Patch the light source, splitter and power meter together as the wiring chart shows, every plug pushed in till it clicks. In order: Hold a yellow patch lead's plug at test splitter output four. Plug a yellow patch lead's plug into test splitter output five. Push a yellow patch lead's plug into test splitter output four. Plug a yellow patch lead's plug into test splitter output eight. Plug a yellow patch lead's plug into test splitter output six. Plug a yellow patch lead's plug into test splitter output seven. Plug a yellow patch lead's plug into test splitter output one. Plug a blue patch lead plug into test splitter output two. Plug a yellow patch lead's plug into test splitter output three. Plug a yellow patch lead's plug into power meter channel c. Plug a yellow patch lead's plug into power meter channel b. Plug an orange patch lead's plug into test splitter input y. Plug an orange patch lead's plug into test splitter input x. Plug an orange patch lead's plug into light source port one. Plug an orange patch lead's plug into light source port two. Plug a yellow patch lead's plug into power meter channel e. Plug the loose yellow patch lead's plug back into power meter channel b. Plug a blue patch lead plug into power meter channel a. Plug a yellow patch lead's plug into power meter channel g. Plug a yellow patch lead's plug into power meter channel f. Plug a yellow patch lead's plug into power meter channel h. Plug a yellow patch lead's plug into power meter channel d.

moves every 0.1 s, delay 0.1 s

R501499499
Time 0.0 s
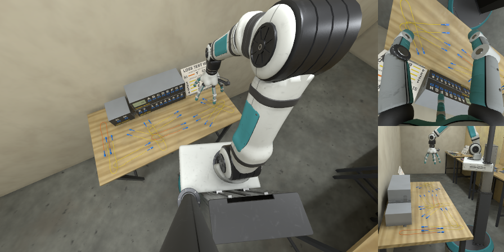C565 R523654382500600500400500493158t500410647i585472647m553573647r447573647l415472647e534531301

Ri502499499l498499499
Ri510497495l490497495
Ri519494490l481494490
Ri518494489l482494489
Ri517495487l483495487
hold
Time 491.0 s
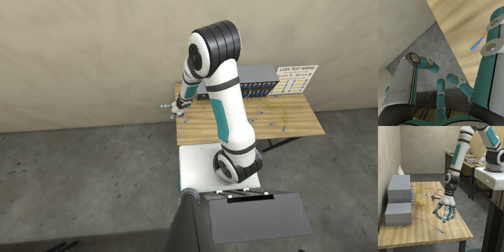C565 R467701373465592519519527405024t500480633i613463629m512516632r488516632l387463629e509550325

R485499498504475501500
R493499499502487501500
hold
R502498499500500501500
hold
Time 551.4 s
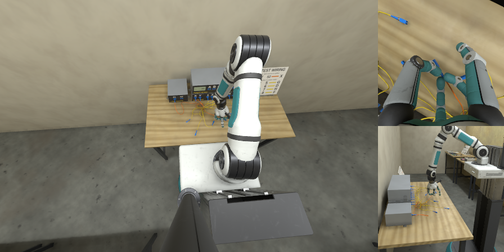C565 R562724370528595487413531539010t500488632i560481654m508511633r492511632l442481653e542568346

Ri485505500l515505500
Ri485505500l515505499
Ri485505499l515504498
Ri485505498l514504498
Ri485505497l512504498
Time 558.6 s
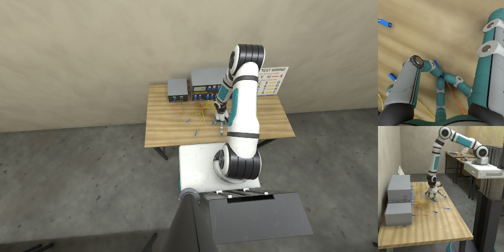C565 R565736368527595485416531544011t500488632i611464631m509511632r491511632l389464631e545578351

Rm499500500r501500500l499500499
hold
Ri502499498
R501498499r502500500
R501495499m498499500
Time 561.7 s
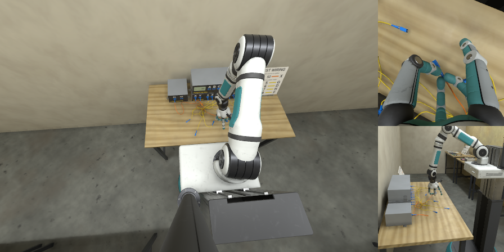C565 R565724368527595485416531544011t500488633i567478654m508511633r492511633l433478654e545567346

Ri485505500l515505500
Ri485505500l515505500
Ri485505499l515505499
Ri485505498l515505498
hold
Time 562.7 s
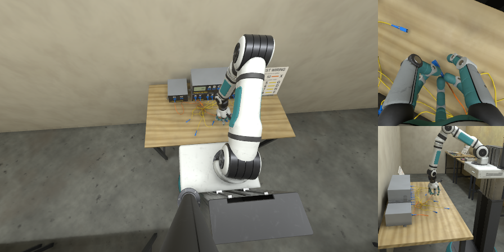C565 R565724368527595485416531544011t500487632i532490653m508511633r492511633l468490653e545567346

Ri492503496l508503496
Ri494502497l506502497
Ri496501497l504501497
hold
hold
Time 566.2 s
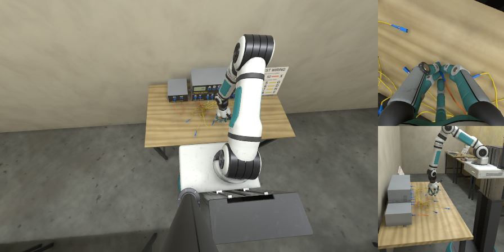C565 R565724368527595485416531544029t500487648i509500647m516522641r484522641l491500646e545567346

hold
R491494502501495499500
R480488504500489498500
R473485505499481496500
R471485505499475493500
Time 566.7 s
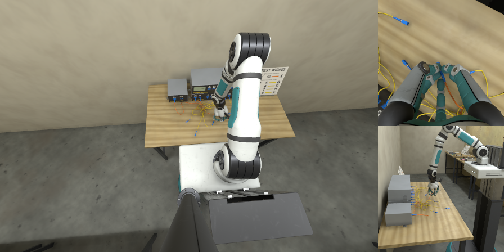C565 R559721370531594488412533534029t500488647i509500646m516522641r484522641l491500646e540565345

R470484505499472491500
R470484506499472491500
R470486505499472491500
R469488505500472492500
R468492504500473492500
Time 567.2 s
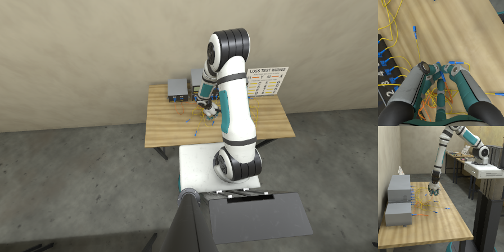C565 R543713374547588508413548486029t500488647i509500646m516522641r484522641l491500646e523561340

R467496503501473491500
R466500502501472491500
R466502502501472492500
R466504502501472492500
R465505502502472493500
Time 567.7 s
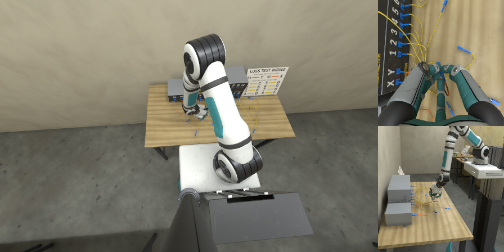C565 R524712377550579535441561447029t500488647i509500646m516522641r484522641l491500646e506562335

R463504502503472494500
R461505503503471494500
R460506508505471495500
R460508516507472497500
R463511529509474500500
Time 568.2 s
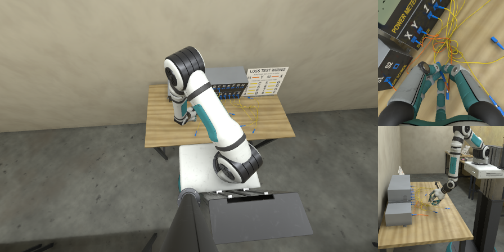C565 R500716383530570565487571430029t500488647i509500646m516522641r484522641l491500646e490571331

R466513540510476502500
R470515546511478504500
R473514545511480505500
R479511537509487505500
R485507527506495504500
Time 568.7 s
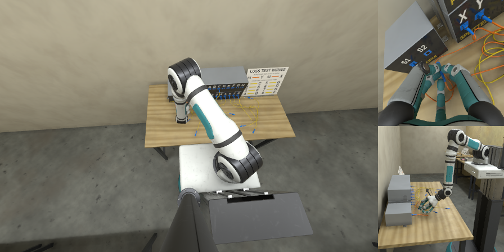C565 R484723403501558581506581442029t500488647i509500646m516522641r484522641l491500646e491584339

R493502514503499503500
R499499505
hold
hold
hold
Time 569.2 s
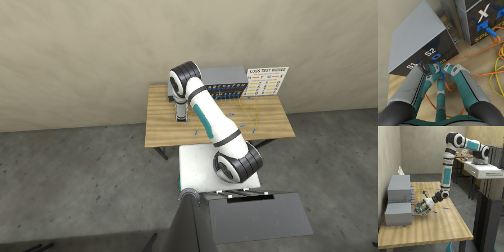C565 R480724409497555584505584445029t500488647i509500646m516522641r484522641l491500646e492589342

hold
R502500505500501504500
R503500511499502507500
R502499510
R501498506
R500499503
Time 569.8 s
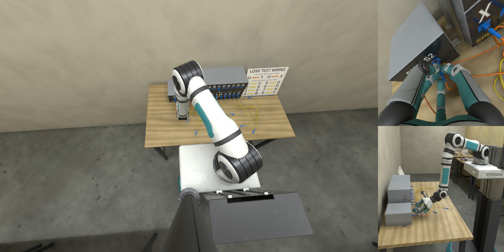C565 R481724413495555583499583444029t500488647i509500646m516522641r484522641l491500646e494589343

R500499503501500500500
R500499503507500501500
R501500503514500501500
R500501503517501501500
R500500503516501501500
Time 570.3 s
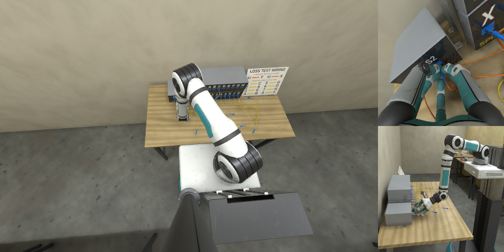C565 R480724415495547588499588453028t500489646i510501647m516522641r484522641l492501645e493594345

R500499502511500501500
hold
hold
R500497502t500493501
Rt500498501m496495501r504495501
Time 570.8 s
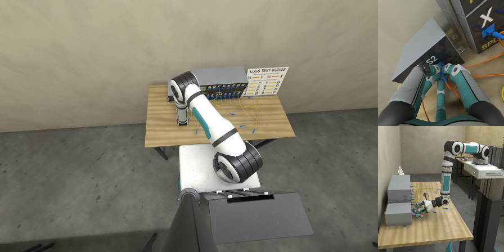C565 R481724415495533594498594467027t500491646i510501647m516522641r484522641l492502645e491603345

Rt500504501
Rt500505501m496495501r504495501
Rt500504500m496495501r504495501
Rt500505498m496495501r504495501
Rt500507496m496495500r504495500
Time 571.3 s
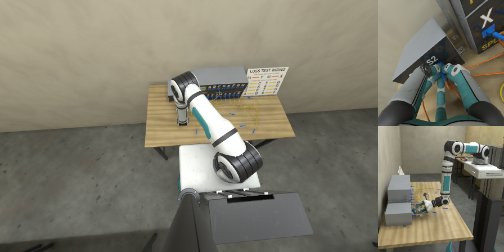C565 R480724415495533594498594467018t500490648i510501647m512517643r488516643l492502645e491603345

Rt500508495m496495500r504495500
hold
hold
hold
hold
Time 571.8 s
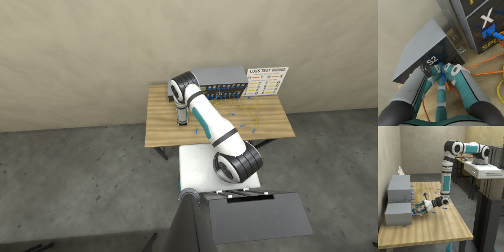C565 R480724415495533594498594467012t500491647i510501647m509513644r491514645l492501645e491603345

hold
R500498504
R499498506
R499497508
R499497509
Rt500501500m497494500r502494500
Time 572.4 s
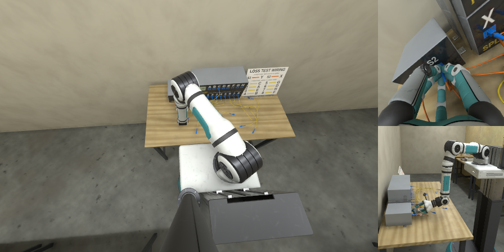C565 R480724416495533594498594467011t500492647i510501647m509513645r492514646l492502644e491603345

R499498508
hold
Rt500502499m497494500r502494500
Rt500503497
R498498509t500504497r503493498
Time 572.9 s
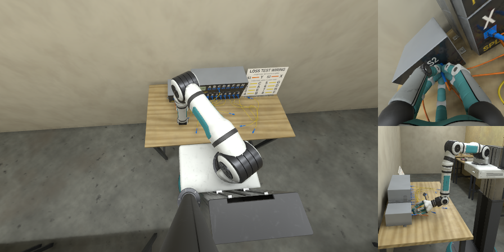C565 R480724417495533594498594467010t500491647i510500647m508512647r492514648l493502644e491602346

R498498510
R498498510
Rt500501500m496493497
Rt500501501m495491496
Rt500501502
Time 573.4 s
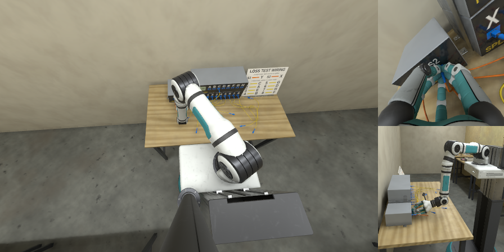C565 R480724418495533594498594467008t500492646i511500647m507511648r493513649l493501644e491603346

Rm495489495
R499499506m494487493l511498494
R500499504
R501499501
R501499499
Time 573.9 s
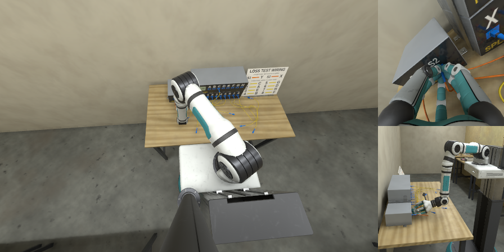C565 R480724417495533594498594467007t500492648i511499647m507509649r493512649l493500645e491603346

R501499498
R502499498
Rt500500497m497498497
Rt500496498m497499498
hold
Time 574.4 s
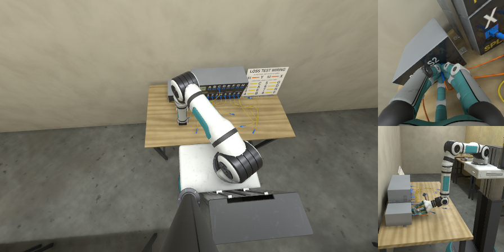C565 R480724416495532594497595467007t500490649i510498647m507508649r493511649l493499645e491603345

Rt500492499i506498501m503506500r496505500l494498501
Rt500489501
Rt500493501i506499500m504505500r496505500l494499500
Ri506499500m504505500r496505500l494499500
R500499500t500498502i506498500m504505500r496505500l494498500
